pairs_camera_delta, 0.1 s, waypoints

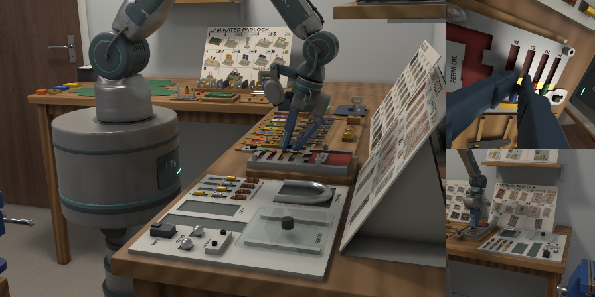R 159 -7 1281, -26 89 37, -91 -35 21, 10. Base. Camera 423, -3 -96 -29

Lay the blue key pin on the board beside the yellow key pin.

position x=-1 y=-1 z=-1 rotation rx=-0.1 ry=+0.1 rz=-0.3 grip=-2
